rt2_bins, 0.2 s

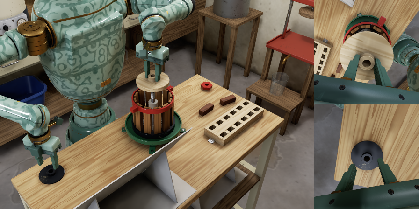R 343 -434 60, 0 -1 -100, 91 42 0, 49. L 459 -18 269, 0 -1 -100, -98 -17 0, 33. Base. Camera 1147 -752 921, -53 58 -61, 74 67 -1

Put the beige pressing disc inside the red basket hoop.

0 128 128 128 128 128 128 140 128 128 119 128 128 128 201 128 128 128
